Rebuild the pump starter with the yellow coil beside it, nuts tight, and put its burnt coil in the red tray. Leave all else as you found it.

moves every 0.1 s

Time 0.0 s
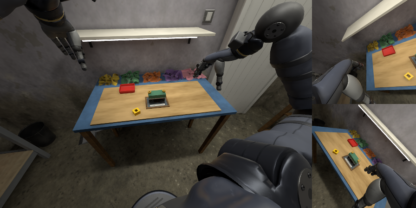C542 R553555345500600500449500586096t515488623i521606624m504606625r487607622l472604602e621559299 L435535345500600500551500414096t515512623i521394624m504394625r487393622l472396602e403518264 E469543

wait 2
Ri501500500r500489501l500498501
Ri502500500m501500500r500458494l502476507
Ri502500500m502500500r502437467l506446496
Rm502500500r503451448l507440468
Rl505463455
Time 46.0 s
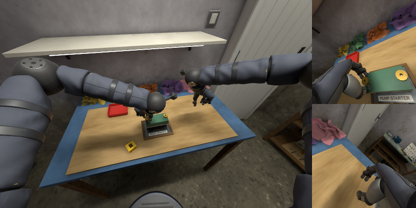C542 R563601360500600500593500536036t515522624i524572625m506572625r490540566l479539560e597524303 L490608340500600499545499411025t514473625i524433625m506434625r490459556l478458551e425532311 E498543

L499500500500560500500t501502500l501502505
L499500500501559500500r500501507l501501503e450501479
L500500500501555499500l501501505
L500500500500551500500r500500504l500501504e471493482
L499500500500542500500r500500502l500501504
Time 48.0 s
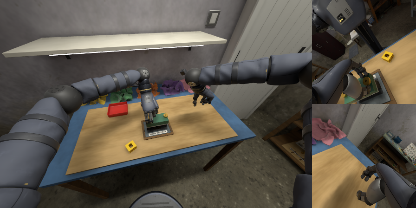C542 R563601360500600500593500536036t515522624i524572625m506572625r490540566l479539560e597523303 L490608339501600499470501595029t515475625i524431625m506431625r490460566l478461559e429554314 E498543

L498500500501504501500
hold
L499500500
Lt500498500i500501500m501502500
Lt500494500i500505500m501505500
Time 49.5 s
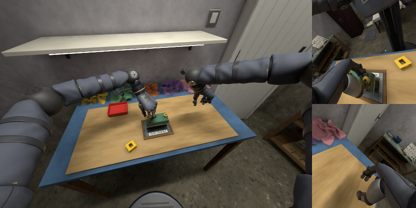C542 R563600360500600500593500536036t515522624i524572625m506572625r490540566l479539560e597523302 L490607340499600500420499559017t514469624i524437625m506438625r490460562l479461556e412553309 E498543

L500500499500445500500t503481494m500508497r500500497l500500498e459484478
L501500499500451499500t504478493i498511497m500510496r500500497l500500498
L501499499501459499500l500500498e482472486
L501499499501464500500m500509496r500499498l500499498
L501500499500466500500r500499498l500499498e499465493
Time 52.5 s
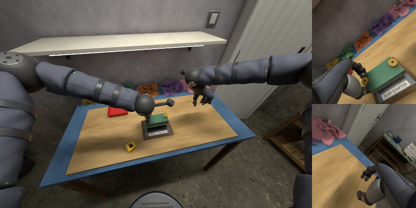C542 R563601361500600500593500536036t515522624i524572625m506572625r490540566l479539560e597524303 L490608340500600499509499400028t514475625i523432625m506432625r490458557l478459552e418528307 E498543

L499500499500556500500t501501500r500502507l501502506
L500500500500553499500l501500503e468497482
L500499501500545499500r500500504l500500503e482489486
L499498501501535499500r500500502l500500502
L500499501500529499500t500499500r500500502
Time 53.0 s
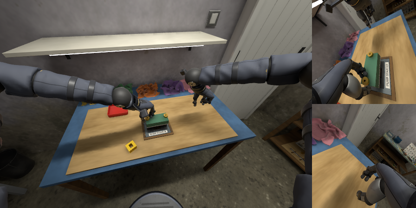C542 R563601361500600500593500536036t515522624i524572625m506572625r490540566l479539560e597523303 L490608340499600500428499430030t515476625i523431625m506431625r490459564l478460558e403525299 E498543

L500500501500527499500
L500500502501527500500r500500501l501500501e487528502
L499500501500529500500e484546504
L498500500500531500500
L499500499500532500500
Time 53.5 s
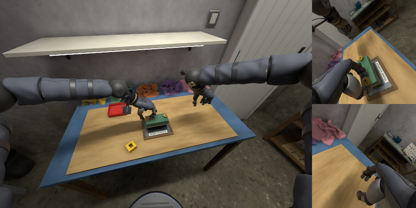C542 R563601361500600500593500536036t515522624i524572625m506572625r490540566l479539560e597524303 L490608340500600500405500470029t515475625i523431625m506431625r490459566l479461559e398540300 E498543

L501500499500536500500
L501501500500544500500
L500501500500551500500e531519519
L500500500500556500500
L501499500500559500500e550509522
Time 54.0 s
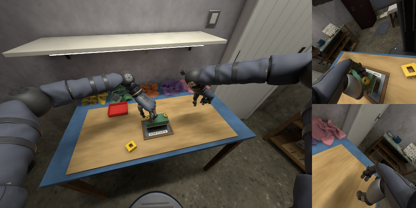C542 R563601360500600500593500536036t515522624i524572625m506572625r490540566l479539560e597523302 L490607340500600500417500556029t515475625i523431625m506431625r490459566l479460559e411552308 E498543

L501500500500561500500e555504520
L501500500501555500500
L500500500501533501500
L499500500500512501500
hold
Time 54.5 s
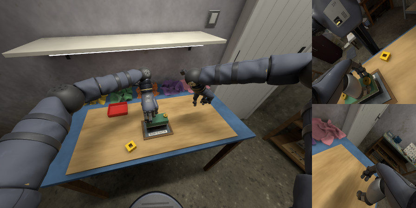C542 R563601360500600500593500536036t515522624i524572625m506572625r490540566l479539560e596523303 L490607340501600499478501598029t515475625i523431625m506431625r490459566l479460559e429553314 E498543

hold
hold
hold
L499500500
hold
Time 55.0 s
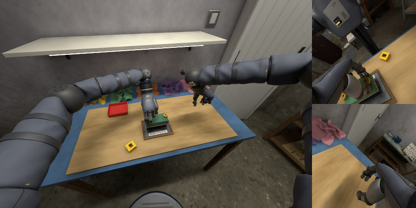C542 R563601360500600500593500536036t515522624i524572625m506572625r490540566l479539560e597523303 L490607340500600499478501598029t515475625i523431625m506431625r490459566l479460559e430553314 E498543

hold
hold
Lt500498500i500501500m500501500
Lt500494500i500505500m500505500
L500500500501499500500t500494500
Lt500494500i500505500m500505500
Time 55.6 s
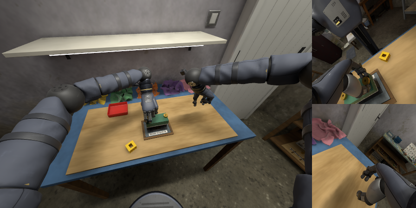C542 R563601360500600500593500536036t515522624i524572625m506572625r490540566l479539560e597523303 L490608340500600500477500597021t515471625i524435625m506435625r490459566l479460559e429553314 E498543

L500499500500499500500t500500499i500505500m500505500
Lt500497499i500501500m500501500
L500500500500495500500t501488497i499504499m500504498r500500499l500500499e496497500
L500500500500477500500t502480494i499507497m500507496r500500497l500500497e480498496
L500500500500457500500t502476492i498511496m500510495
